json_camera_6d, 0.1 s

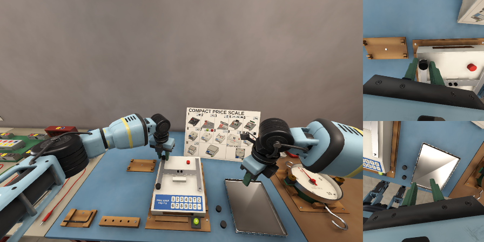R 248 210 441, 0 83 55, 88 -26 40, 33. L -93 187 635, 0 84 54, 96 16 -24, 30. Base. Camera 602, 0 -84 -55
{"right": {"position": [0.248, 0.210, 0.441], "rotation": [-0.481, -0.485, 0.731, 0.877, -0.264, 0.402], "gripper": 0.033}, "left": {"position": [-0.093, 0.187, 0.635], "rotation": [0.287, -0.516, 0.807, 0.958, 0.158, -0.240], "gripper": 0.030}, "base": [0.000, 0.000, 0.000]}

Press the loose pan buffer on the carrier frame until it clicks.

{"right": {"position": [0.248, 0.210, 0.441], "rotation": [-0.480, -0.485, 0.730, 0.877, -0.264, 0.401], "gripper": 0.033}, "left": {"position": [-0.093, 0.183, 0.633], "rotation": [0.287, -0.517, 0.806, 0.958, 0.157, -0.240], "gripper": 0.036}, "base": [0.000, 0.000, 0.000]}
